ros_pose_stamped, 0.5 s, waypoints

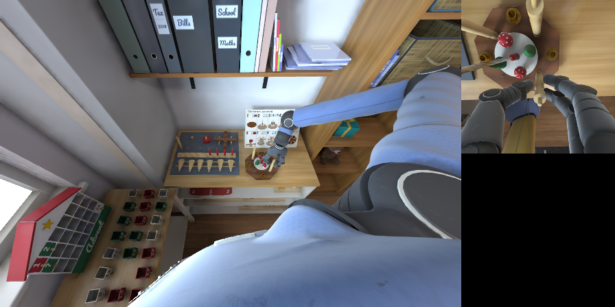R 527 -510 122, 1 0 -100, -47 -88 0, 15, tips 0 -19 177, 15 19 178, -15 18 179. Base. Head -23 53. Camera 123 -39 979, 55 -23 -80, -39 -92 0
pose: {position: {x: 0.5273, y: -0.5101, z: 0.1219}, orientation: {x: 0.970, y: -0.243, z: 0.003, w: 0.000}}
gripper: {position: 0.0151}
thumb: {thumb_x: 0.0000, thumb_y: -0.0193, thumb_z: 0.1767}
index: {index_x: 0.0152, index_y: 0.0189, index_z: 0.1778}
middle: {middle_x: -0.0152, middle_y: 0.0178, middle_z: 0.1786}
base: {forward: 0.0000, left: 0.0000, turn_left: 0.000}
head: {pan: -0.403, tilt: 0.926}

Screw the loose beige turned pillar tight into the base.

pose: {position: {x: 0.5260, y: -0.5094, z: 0.1219}, orientation: {x: 0.996, y: -0.089, z: 0.002, w: 0.000}}
gripper: {position: 0.0059}
thumb: {thumb_x: 0.0000, thumb_y: -0.0168, thumb_z: 0.1767}
index: {index_x: 0.0152, index_y: 0.0099, index_z: 0.1779}
middle: {middle_x: -0.0152, middle_y: 0.0135, middle_z: 0.1783}
base: {forward: 0.0000, left: 0.0001, turn_left: 0.000}
head: {pan: -0.401, tilt: 0.925}
